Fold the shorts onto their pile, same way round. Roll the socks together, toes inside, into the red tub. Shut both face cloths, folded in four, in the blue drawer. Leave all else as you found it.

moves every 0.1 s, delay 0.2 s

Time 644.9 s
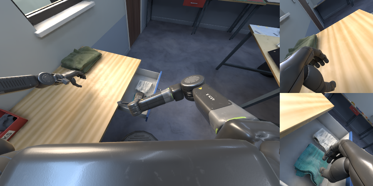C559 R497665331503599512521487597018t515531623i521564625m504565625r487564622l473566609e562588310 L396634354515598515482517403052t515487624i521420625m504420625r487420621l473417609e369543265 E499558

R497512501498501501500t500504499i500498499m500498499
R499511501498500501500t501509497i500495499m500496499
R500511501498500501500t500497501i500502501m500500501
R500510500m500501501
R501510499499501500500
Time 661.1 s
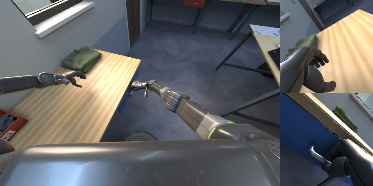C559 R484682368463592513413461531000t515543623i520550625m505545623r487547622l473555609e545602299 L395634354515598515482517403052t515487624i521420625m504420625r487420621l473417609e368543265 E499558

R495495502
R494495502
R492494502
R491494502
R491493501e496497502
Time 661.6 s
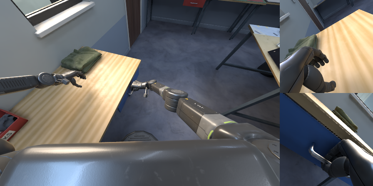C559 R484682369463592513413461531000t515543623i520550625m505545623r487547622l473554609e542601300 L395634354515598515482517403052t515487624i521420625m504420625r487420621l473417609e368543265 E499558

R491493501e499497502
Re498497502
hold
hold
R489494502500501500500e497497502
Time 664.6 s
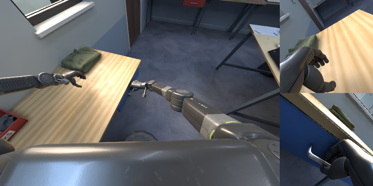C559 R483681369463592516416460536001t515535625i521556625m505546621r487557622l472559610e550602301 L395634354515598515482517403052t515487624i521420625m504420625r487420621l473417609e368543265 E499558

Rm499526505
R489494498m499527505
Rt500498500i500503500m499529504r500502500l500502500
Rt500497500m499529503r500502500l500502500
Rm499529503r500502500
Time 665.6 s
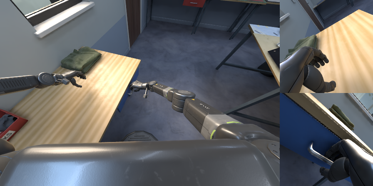C559 R485682369463591516416460536017t515531624i521563625m504562625r487563622l473566609e552602300 L395634354515598515482517403052t515487624i521420625m504420625r487420621l473417609e367543265 E499558

Rr500503500l500502500
hold
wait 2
Rt500499500i500501500m499525500
R483491500
R483489499
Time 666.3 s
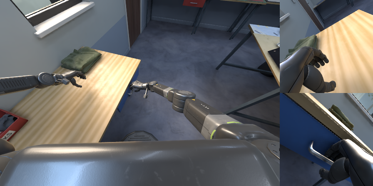C559 R485682369462591517416459536024t515527624i521566625m504566625r487568622l473570609e552603300 L395634354515598515482517403052t515487624i521420625m504420625r487420621l473417609e367543265 E499558

R484486499
R485484498
R486482498
R488481497
R490479496m500521500
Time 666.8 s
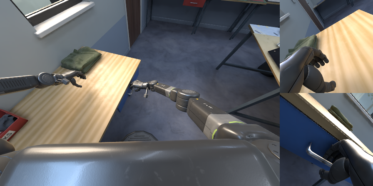C559 R486680368463591516416459536026t515527624i521567625m503569625r487568622l473570609e557602300 L395634354515598515482517403052t515487624i521420625m504420625r487420621l473417609e367543265 E499558

R492477495m500519500
R494471495m501517500
R496465494m502516500
R495468496m502517501
Rm501516501
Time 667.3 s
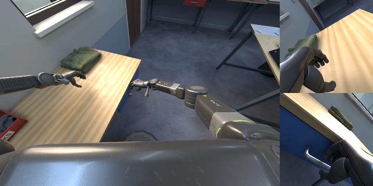C559 R488674366465593514415462537027t515527624i521567625m503570625r487568622l473570609e567597301 L395634353515598514482517403052t515487624i521420625m504420625r487420621l473417609e368543263 E499558

Rm501512501
Rm501510501
Rm501510501
R497495495500499499500t500492500i500508500m501518500r500508500l500508500 L501495499501500500500t500505500i500494500m500494500r500494500l500494500
R505488491500501500500t500486500i500514500m501525499r500512500l500511500 L503487498502501499500t500511500i500488500m500489500r500489500l500490499
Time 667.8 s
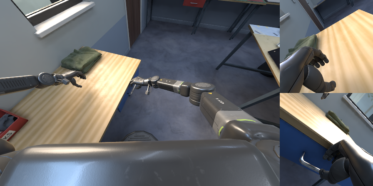C559 R488668367463592516416460536028t515526624i521567625m505572625r487568622l473570609e572594305 L395634354515598515482517403052t515487624i521420625m504420625r487420621l473417609e368543265 E499558

R512481488501503501500t500482500i500518500m501532497r501513500l500518500 L504481496503501499500t500512500i500487500m500488500r500488500l500490498
R517478487501504501500t500483500i500517500m500534496r500515500l500514500 L506479495503500499500i500492500m500492500l500494498
R519478487501504501500m500525496r500513500 L508480495503500500500
R522480489500505501500i500505500m499498501 L509480496504500500500
R522480489500505502500m499484503l500503499 L510481495504500500500e493509480
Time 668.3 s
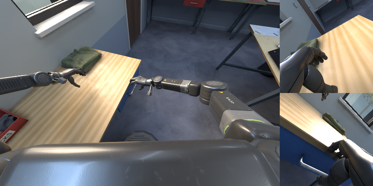C559 R493660363463591519418458539075t514507624i521588625m505607622r488585622l472590609e582590304 L397627353517597518481521404077t515499624i521407625m504408625r487407621l472406607e367542261 E499558

R522479490501505502500m499481503 L511481495503500500500e493513479
R521479489501504502500 L510482494503500500500e494513482
R521477490501504502500m500495501 L511482495503500499500e495508485
R521478491501504502500 L511484495503501499500e497506488
R521478492501505502500 L512484495503501500500e498506489
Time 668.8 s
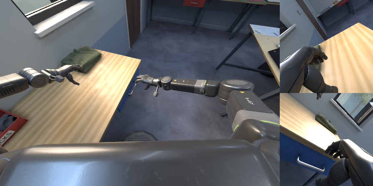C559 R504649358462589523423455546073t514503624i521591625m504592625r487591622l473593608e598583300 L402618352518596524481527406078t515500624i521407625m504407625r487407621l472405607e364545252 E499558

R521477492501506502500t501495500i500505500m500505500r500505500l500504498 L513484495504501500500t500504500i500496500m500495500r500495500l500496498e498506489
R522477491501506502500t501489500i500511500m500510500r500510500l500508496e514492492 L513484495t500510500i500493501m500490500r500492500l500492496e499506491
R522477492501506502500t501485499i500511500m500515500r500514500l499510495e521487483 L514484495503501500500t500512499i500488499m500488500r500489500
R522476492502507502500t500489499r500511500 L516485496m500491500r500491500l499493496
R522477492502507502500i500505499 L517486497503501500500l499495497
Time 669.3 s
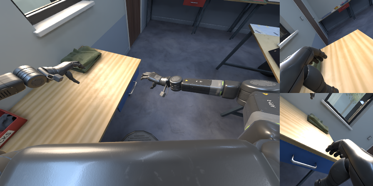C559 R515637354461587529430452553093t515493624i521601625m504600626r487601622l473597606e612575292 L408609349519594529480532408096t515509624i521399626m504398625r487399621l473400605e363548246 E499558

R522478492501507502500l499504498 L518487497
R522476493501507502500 L519486497503501500500
R522475493502506501500 L520486498503501500500
R522475494502506501500 L521487498503501500500
R522475494502507502500 L522487499
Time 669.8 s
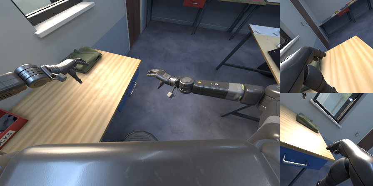C559 R525626351463585536438448559096t515488623i521604625m504606626r487607622l472604603e620570284 L416604349519593533479536409096t515512623i521394624m504394625r487393621l472398604e363548246 E499558

R522475494502507502500 L523488499502501500500
R523475494501507502500 L524489498503501500500
R523474495501507502500 L525489498503501500500
R522474495502507502500 L525489499502501500500
R518479496502505501500 L520491500502501500500
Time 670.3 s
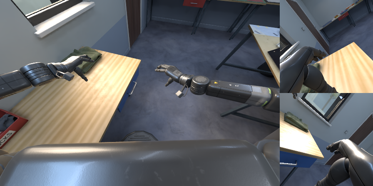C559 R537614348465583543447445564096t515488623i521604625m504606625r487607622l472604602e628564273 L427598348519591537477541411096t515512623i521394624m504394625r487393621l472398604e363548249 E499558

L510495500
hold
hold
hold
R500499500
